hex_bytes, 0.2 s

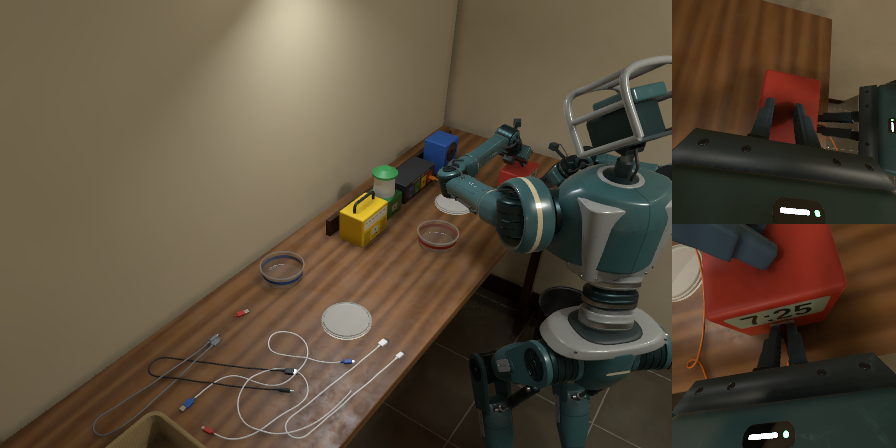R 688 1040 1692, -52 75 42, 62 -1 78, 11. L 630 972 1737, 43 73 52, 77 0 -64, 27. Base. Camera 1087, 0 58 81, 100 0 0

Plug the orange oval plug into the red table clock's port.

7FD80D8008087F480DC3B800800800800800800BF1800800800
